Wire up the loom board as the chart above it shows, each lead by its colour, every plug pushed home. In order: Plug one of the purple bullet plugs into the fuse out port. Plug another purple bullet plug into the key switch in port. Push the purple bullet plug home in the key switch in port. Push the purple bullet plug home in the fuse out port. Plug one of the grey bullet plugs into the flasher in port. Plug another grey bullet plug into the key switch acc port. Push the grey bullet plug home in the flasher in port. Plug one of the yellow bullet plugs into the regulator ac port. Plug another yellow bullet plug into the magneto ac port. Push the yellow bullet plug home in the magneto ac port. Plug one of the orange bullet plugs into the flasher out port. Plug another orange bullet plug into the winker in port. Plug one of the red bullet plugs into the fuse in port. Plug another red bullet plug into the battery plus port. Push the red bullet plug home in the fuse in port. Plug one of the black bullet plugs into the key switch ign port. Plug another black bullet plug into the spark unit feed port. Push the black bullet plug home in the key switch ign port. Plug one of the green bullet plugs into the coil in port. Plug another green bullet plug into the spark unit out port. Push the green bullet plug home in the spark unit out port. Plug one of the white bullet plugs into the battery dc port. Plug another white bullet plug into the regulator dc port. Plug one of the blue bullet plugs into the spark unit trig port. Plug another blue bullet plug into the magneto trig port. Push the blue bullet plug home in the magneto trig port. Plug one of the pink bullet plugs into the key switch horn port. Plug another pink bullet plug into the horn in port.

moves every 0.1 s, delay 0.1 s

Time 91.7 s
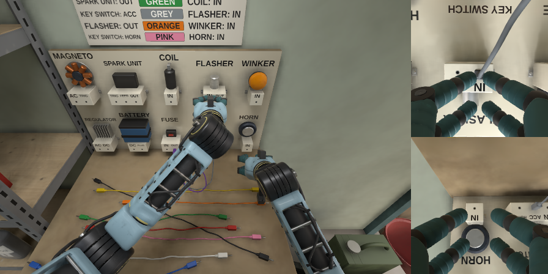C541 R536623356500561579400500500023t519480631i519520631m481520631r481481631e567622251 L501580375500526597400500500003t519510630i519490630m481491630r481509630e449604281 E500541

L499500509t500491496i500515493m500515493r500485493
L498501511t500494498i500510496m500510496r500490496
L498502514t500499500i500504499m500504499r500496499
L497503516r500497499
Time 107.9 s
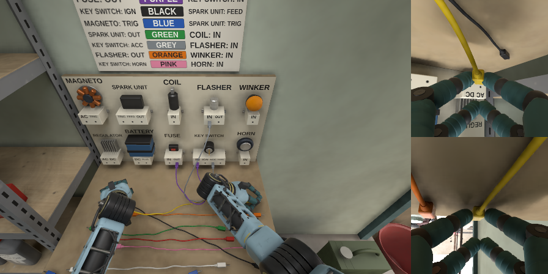C541 R543664349576562521473500596008t518487630i519511630m481507631r481495631e539608274 L420649347458561568415500448006t518510630i519488631m481495632r481505632e429625235 E500541

R492466491500471500500r500535473 L497492500502515501500
R489470488500464500500t500526484i500463471m500464469r500538467 L489494505502515501500
R487473485501461499500t500529481i500459466m500460463r500541461 L481497509502515501500
R487476473501462499500t500531478i500456460m500458457r500543455 L475498512501513500500t500480489i500530482m500531478r500469478
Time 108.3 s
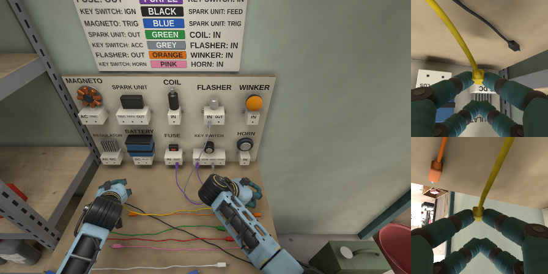C541 R541653348566563542446500584005t518488629i519510630m481505630r481496630e549618263 L420646348471559575407500464006t518510630i519488631m481495632r481505632e421623232 E500541

R485479460501465499500t500532477i500455457m500457454r500544452e549513458 L472500513501512500500t500477487i500535478m500535473r500465473
R473485450500470499500m500457455 L471500513501511500500t500474483i500539472m500539467r500461467
R457492450500473499500t501532478 L472500513501511500500t501471480i500543466m500542461r500458461
R439496465500473499500 L471501514501510500500t501468478i500546461m500544455r500456455
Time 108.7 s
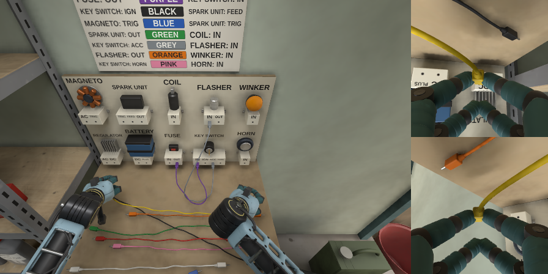C541 R534645337542562566416500554004t518489629i519510630m481505630r481496630e565624248 L411646353483558579402500479005t518509630i519488631m481495632r481505632e408618233 E500541

R426497482500471500500 L470502515501510500500t500466475i500548455m500546449r500454449
R418497495500469500500 L471504516501510500500i500548454
R416497499500468500500 L473505517501509501500
R416496499500467501500 L478507518501508501500t500467475
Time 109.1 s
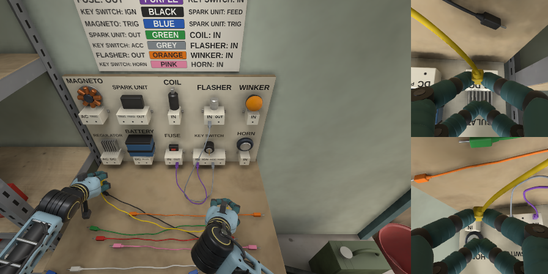C541 R510644329519562576403501523004t519489629i519510630m481505630r481496630e563624246 L401647359493557582400500491004t518508629i519488631m481496631r481504632e398611238 E500541

R417496501500467501500 L482510520501506500500
R421496510500468501500 L488513521501504500500
R428496524500470501500 L494516522
R449497546500478501500 L499515519
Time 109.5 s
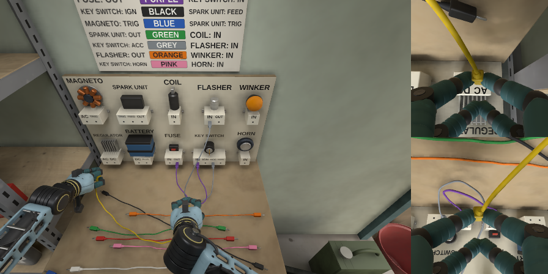C541 R480643330489562578401501485004t519489629i519510630m481505630r481496630e554623253 L394651366499556583400500499004t518508629i519488631m481496631r481504632e393606245 E500541

R472497564500487501500 L501512514
R489497563 L502506507
R498497550 Lt501471480i500545463m500543458r500457458
R501497529 Lt501475485i500540471m500538467r500461467
